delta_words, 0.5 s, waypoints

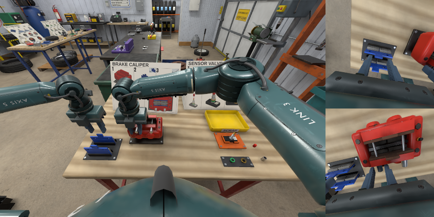R -116 401 291, 0 100 0, 100 0 -1, 27. L -279 393 292, 0 100 -1, 100 0 -1, 42. Base. Camera 1411, 0 68 73, 100 0 0

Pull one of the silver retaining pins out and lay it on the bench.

R right 0 tipaway 0 close 27 L right 0 ccw 1 B500500500
